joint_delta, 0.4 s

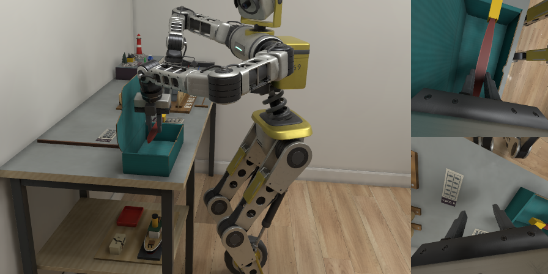R joints 107 52 -110 134 -92 75 -115, 333 -164 916, 10 4 -99, -27 96 1, 59. L joints 84 44 -88 102 97 -79 -52, 429 132 894, -9 -25 -97, -95 32 0, 21. Torso joints 374. Base. Camera 584 1527 1405, -21 -91 -36, -98 22 3

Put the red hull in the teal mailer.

R502659444478499531632509 L501500500500500499500479 B500500500
